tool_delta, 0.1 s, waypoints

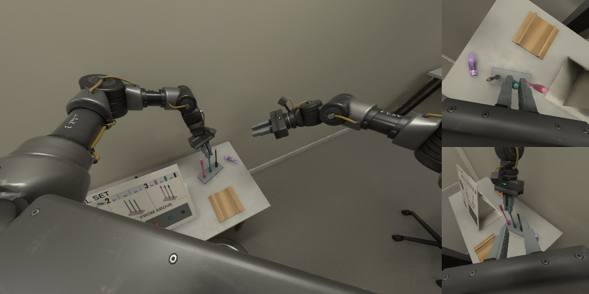R 142 441 434, -85 52 9, 10 -1 99, 26. L -59 585 418, 29 91 -30, -72 0 -70, 12. Base. Head 14 52. Camera 768, 0 78 62, 100 0 0

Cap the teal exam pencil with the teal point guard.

R499500500500501500500 L498500505500499499488 B500500500 E496500
